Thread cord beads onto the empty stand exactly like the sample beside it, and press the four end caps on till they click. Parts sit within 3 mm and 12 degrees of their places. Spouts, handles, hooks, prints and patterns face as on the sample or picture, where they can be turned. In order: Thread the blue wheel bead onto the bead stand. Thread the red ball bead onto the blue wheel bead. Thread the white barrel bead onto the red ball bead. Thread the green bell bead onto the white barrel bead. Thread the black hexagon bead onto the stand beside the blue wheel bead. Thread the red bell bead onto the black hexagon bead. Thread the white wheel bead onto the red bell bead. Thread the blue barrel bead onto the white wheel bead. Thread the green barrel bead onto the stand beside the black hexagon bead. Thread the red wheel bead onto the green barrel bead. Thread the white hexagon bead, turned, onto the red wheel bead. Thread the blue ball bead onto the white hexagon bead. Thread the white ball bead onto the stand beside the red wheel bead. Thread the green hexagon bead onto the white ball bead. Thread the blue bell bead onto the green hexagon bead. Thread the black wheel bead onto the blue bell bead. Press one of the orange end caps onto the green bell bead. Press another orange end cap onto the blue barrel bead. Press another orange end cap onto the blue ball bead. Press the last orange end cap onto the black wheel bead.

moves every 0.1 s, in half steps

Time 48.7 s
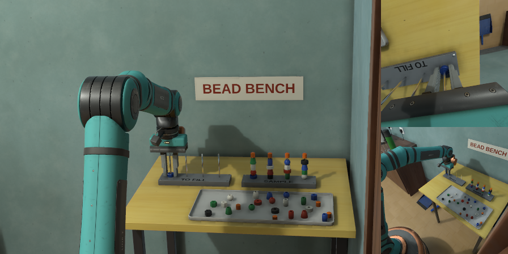C518 R474683704500600500402500518031

hold
R498496498
R498492498
R498486498
R500470498
R500446498
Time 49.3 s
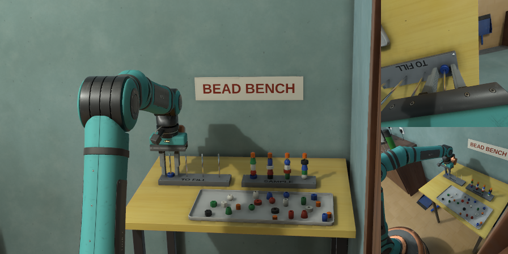C518 R474682704500600500402500518031

R499422496
R499406496
R510402490
R526410477
R552432460
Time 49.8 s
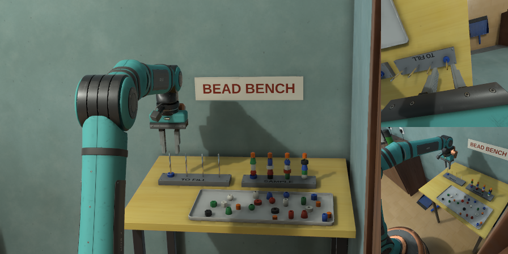C518 R477662702500600500402500518031

R575456444
R593478432500498500497
R598490425
R600496425500498498500
R601496426500498498500
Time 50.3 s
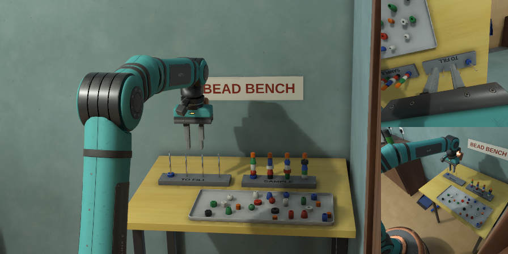C518 R497656687499600500401499517028

R601498426
R601498424500498498500
R601500424
R601504425500498498500
R598514428
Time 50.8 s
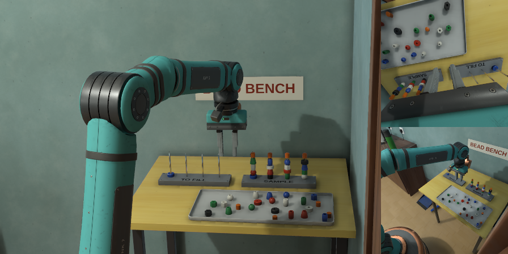C518 R521657670500600500401500516028

R592534431500498500500
R587554436
R584568441500498498500
R575574444
R562576453
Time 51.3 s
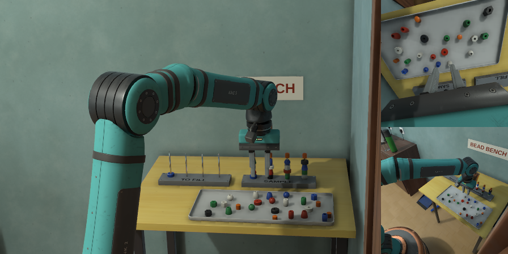C518 R542670656500600500401500514028

R544562465
R523542480
R509520491
hold
hold
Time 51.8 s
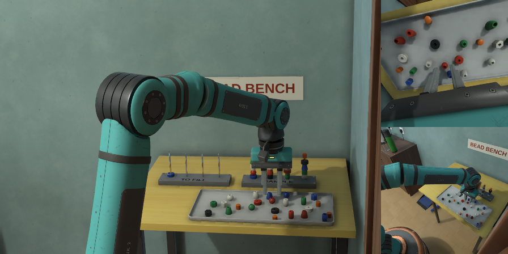C518 R548680652500600500401500514028

hold
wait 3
R498504498
R498510498500498500500
R498518498
R498522498
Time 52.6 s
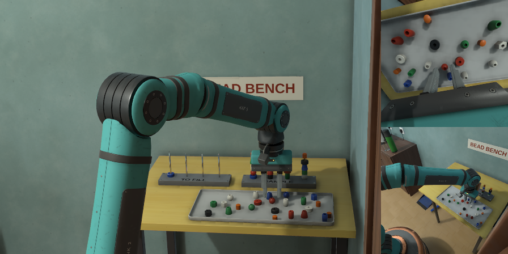C518 R548682652500600500401500513028

R498522498
R498520498
R500512498
R500506498
hold
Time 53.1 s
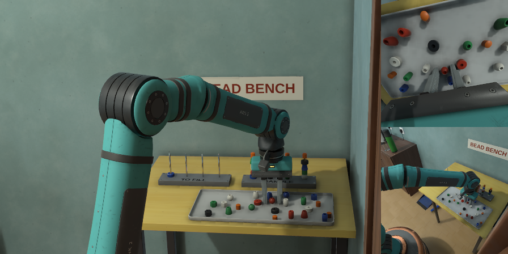C518 R548686652500600500401500513028

hold
R498498498500500500495
hold
R498496498500500500495
hold
